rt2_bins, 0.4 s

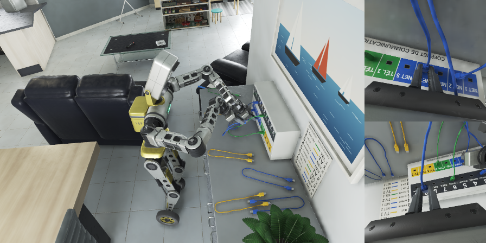R 546 -50 1185, 70 10 -70, -15 99 -1, 15. L 647 181 1009, 72 12 -69, -18 98 -1, 15. Base. Camera 451 -1068 2114, -18 72 -67, 98 15 -10

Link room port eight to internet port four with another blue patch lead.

0 129 128 128 128 127 130 255 142 130 128 128 128 126 255 128 128 128
